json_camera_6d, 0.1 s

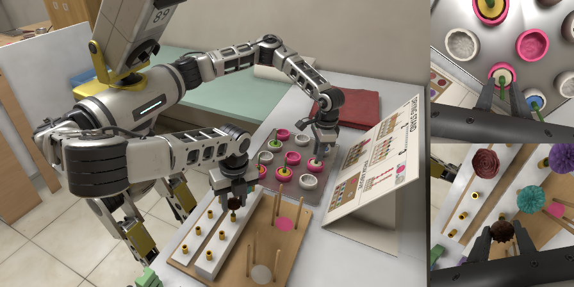R 48 158 737, 4 80 60, 94 -23 24, 38. L 350 37 965, 4 80 60, 3 -60 80, 26. Base. Camera 1489, -4 -80 -60
{"right": {"position": [0.048, 0.158, 0.737], "rotation": [-0.329, -0.560, 0.761, 0.943, -0.230, 0.239], "gripper": 0.038}, "left": {"position": [0.350, 0.037, 0.965], "rotation": [-0.999, 0.012, 0.046, 0.029, -0.602, 0.798], "gripper": 0.026}, "base": [0.000, 0.000, 0.000]}

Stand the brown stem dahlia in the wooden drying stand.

{"right": {"position": [0.048, 0.158, 0.737], "rotation": [-0.329, -0.561, 0.760, 0.944, -0.230, 0.239], "gripper": 0.054}, "left": {"position": [0.350, 0.037, 0.965], "rotation": [-0.999, 0.012, 0.046, 0.029, -0.602, 0.798], "gripper": 0.006}, "base": [0.000, 0.000, 0.000]}
